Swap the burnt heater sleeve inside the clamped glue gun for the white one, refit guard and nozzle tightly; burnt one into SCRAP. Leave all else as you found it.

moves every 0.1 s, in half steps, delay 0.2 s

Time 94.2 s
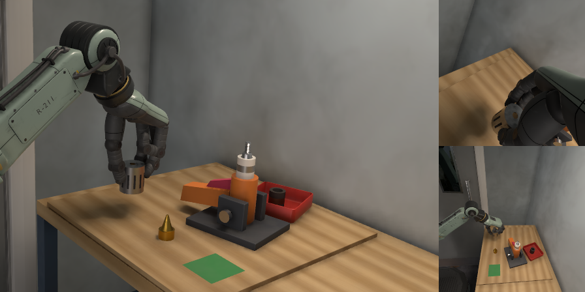C517 R464583491500600500555500583037t520528648i531584649m508584650r487549571e406568401

R537402499m500491497r500501498
R557416496
R575430494
R589448495
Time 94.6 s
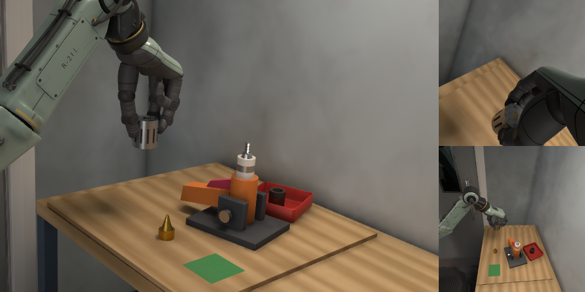C517 R472559490500600500555500583036t520528648i531583650m508583650r487551568e419561414

R598460493
R601474493500502500500
R603484492
R602494491
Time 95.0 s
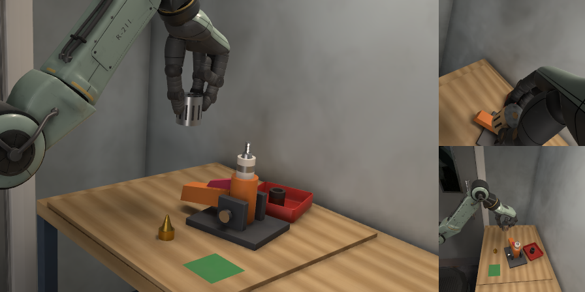C517 R493550489499600500555501583036t520528648i531583650m508583650r487551568e435552419

R596504492501502498500
R567526496t500515497r500501500
R533540499
R507530500
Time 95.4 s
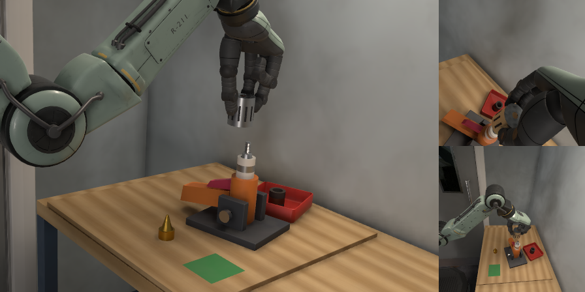C517 R512550488499600500556501583036t520528648i531583650m508583650r487551568e444546419

hold
hold
R500500500
R502504501
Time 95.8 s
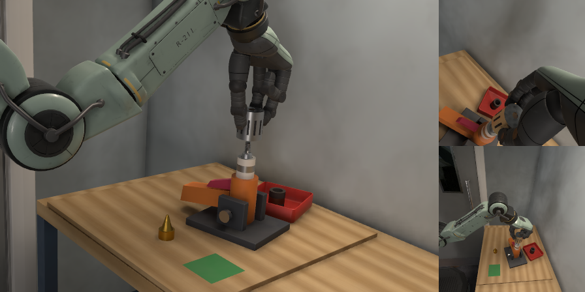C517 R514556488500600500556500583036t520528648i531583650m508583650r487552568e444547418

R500524500
R499544502
R499548502
R500544500
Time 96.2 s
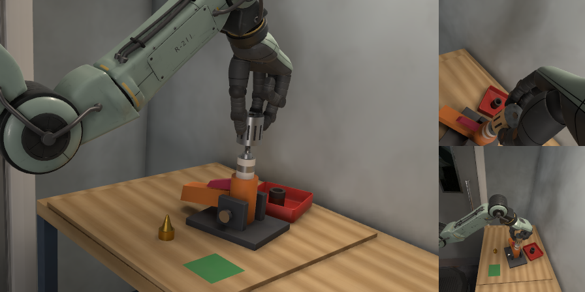C517 R514559488500600500556500583036t520528648i531583650m508583650r487552568e443548417

R500536500
R498528499
R498522499
R500518500
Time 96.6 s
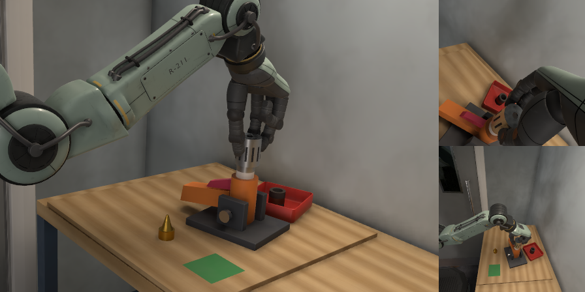C517 R514568488500600500556500583036t520528648i531583650m508583650r487552568e440551415

R500518500
R500520500t499515497m500492498
hold
R500504500
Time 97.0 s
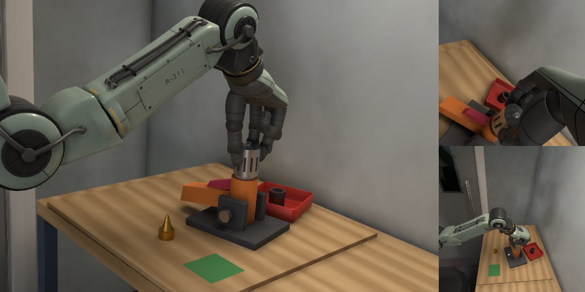C517 R514573488500600500556500583036t520528648i531583650m508583650r487552568e439552414

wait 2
R500502500t500512498i499496499m500494498
R500500500t500504500i500498500m500498500
Rt500499500i500501500m500501500
hold
Rt500499500i500501500m500501500
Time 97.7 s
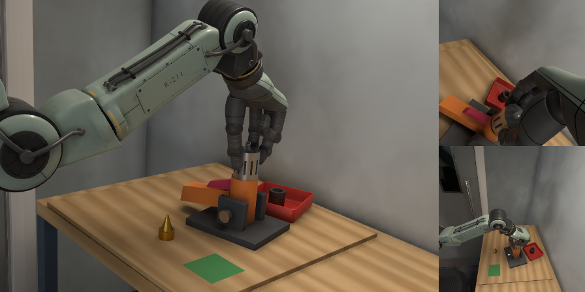C517 R514573488500600500556500583039t519526649i531584650m508584650r487552568e438552414

R500496500i500501500m500501500
R500474500t500497500i500503500m500503500
R500450500t501503500i500499500m500498500r500497512
R500436500t501505499m500497499
R494434498500498500500t501512498i499495499m500494498r500498507
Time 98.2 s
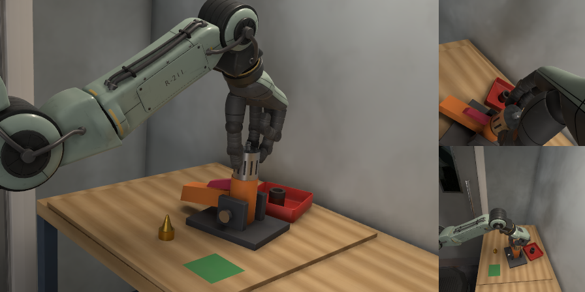C517 R514571488500600500556500583041t519525649i531585650m508586650r487552568e439552414

R475446487500486500500t500501500i500499500m500499500r500500503
R453464477500474500500t500501500i500499500m500499500
R434486468499466502500t501505499i500497500m500497500r500500499
R425502464499462502500t500499500i500500501m500501500r500500501
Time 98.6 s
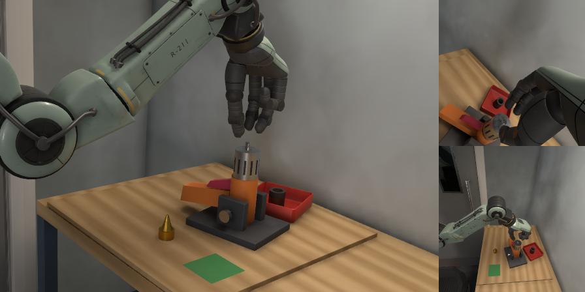C517 R510557486500600500550499586032t519532648i531583649m508582649r487548578e442550415

R418520460499462502500
R416538460499464502500i500502500
R427562465499466502500t500497501
R442584471500470503500
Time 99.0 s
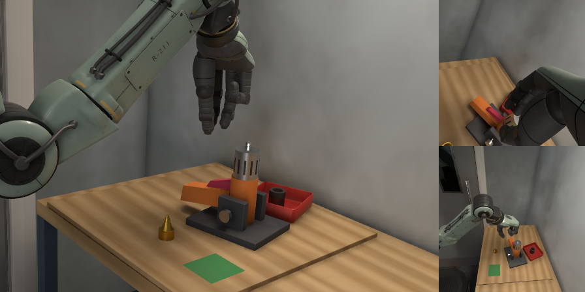C517 R496558479501600500528499596032t519532648i531582650m508582649r487548579e437555410

R462600481500478503500
R480604491499486502500
R491588496499492502500
R497566498
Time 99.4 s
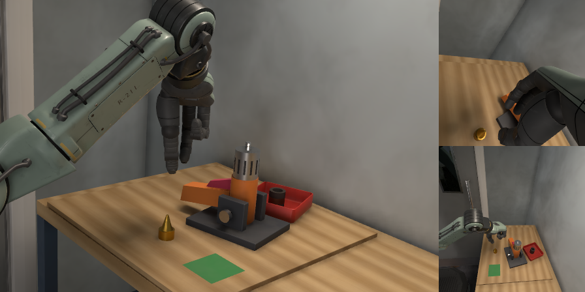C517 R483575473501600501507499600035t519529649i531583650m508583649r487548580e425563401

R500536500500498500500
hold
R500500500
hold
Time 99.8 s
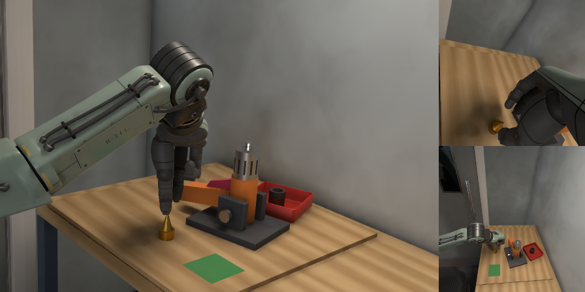C517 R482590472500600500503500600035t519529649i531583650m508583649r487548580e420565398

R500502500
R500518500
R499534502
R499544502
R500546500t500502500i500499500m500499500
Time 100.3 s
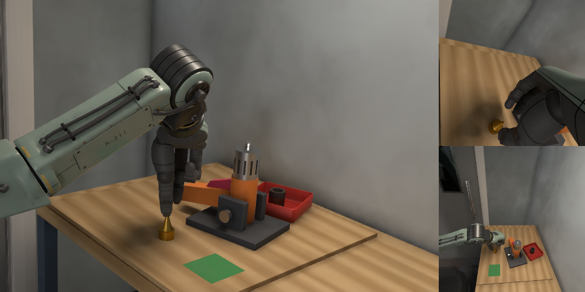C517 R482592472500600500503500600035t519529649i531583650m508583649r487548580e419566397

R500542500t500506500i500496500m500496500
R500534500
R500520500t500505500i500496500m500496500
Rt500504500i500496500m500496500
